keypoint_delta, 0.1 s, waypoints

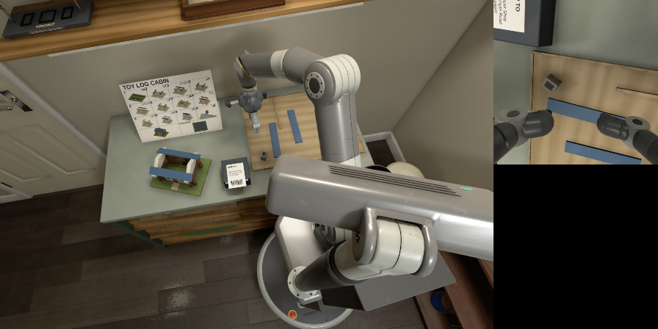R -40 948 674, 4 98 -17, -23 17 96, 42, tips 0 -34 158, 30 125 157, 0 31 160, -30 124 157. Base. Camera 1137, -7 89 45, 100 7 0

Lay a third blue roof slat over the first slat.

R597499535441506515519499518t500500500i500500500m500500500r500501500 B500500500
